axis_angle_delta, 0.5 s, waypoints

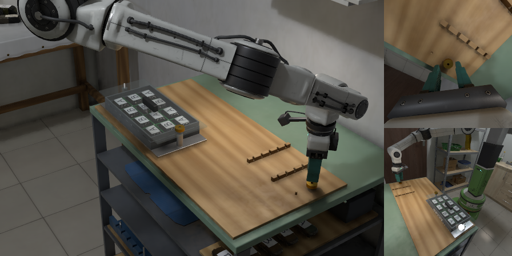R 886 -141 58, 0 1 -100, 65 76 0, 37. Base. Camera 73 -993 871, 41 75 -52, 88 -47 1

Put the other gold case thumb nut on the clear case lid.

position: 0.1 -0.1 -3.5; rotation: -0.26 -0.13 0.96 1.5
base: 0.0 0.0 0.0
